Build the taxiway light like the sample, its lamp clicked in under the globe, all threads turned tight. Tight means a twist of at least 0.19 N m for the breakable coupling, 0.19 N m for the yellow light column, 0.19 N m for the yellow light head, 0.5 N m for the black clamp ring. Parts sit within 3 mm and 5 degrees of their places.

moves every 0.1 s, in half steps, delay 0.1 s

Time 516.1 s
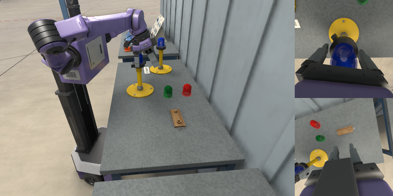C534 R509581443542591499498500400036e420534391 L482613521500600500487500401094e478560605

L500462500
L500446500
L500424500
L500408500500498500500
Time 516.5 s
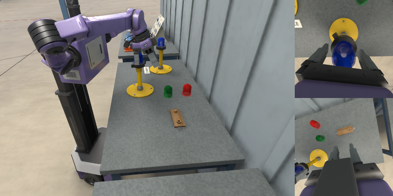C534 R509581443542591499498500400036e420534391 L482607521500600500487500401094e477557605

L500398500499488498500
L503402497497472497500e479448493
L514416487493444494500e482452491
L529434477490418491500e483452485
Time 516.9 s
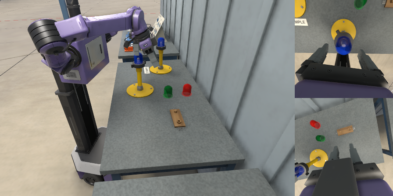C534 R509581443542591499498500400036e420534391 L482591521501600499494499400094e473548604

L542452465486400490500e487454480
L550464459484394492500e488456476
L553474454479392493500e493462473
L556482453477392494500e493464471
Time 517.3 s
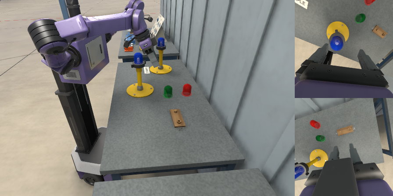C534 R509581443542591499498500400036e420534391 L488581516508600494546491411094e471540601

L556488453474394495500e495468470
L558492453471394499500e495470470
L558496453469396500500e496474468
L558500451467396502500e496474466
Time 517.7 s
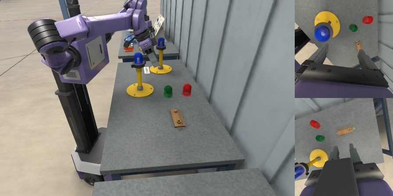C534 R509581443542591499498500400036e420534391 L498578507516598488589480459094e470533595

L558504451467396502500e497476464
L558506451464398503500e497476464
L556508453462400504500e497478464
L553508456461406506500e498480467
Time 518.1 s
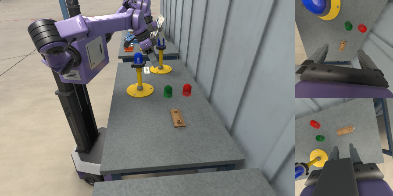C534 R509581443542591499498500400036e420534391 L508578499525595482595480523094e469529589

L545508462465418507500e498484468
L537508468469434506500
L526508478476452504500
L519506484485468502500
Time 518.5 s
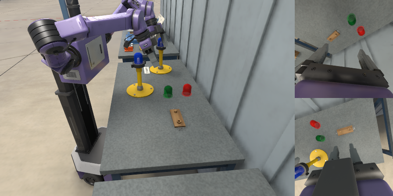C534 R509581443542591499498500400036e420534391 L516580492532592477571494570094e469526583

L510502492491484502500
hold
L500500500
hold
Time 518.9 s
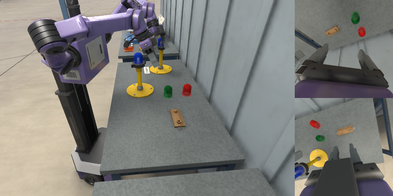C534 R509581443542591499498500400036e420534391 L519580490534591475560500580094e468525581

hold
hold
hold
hold
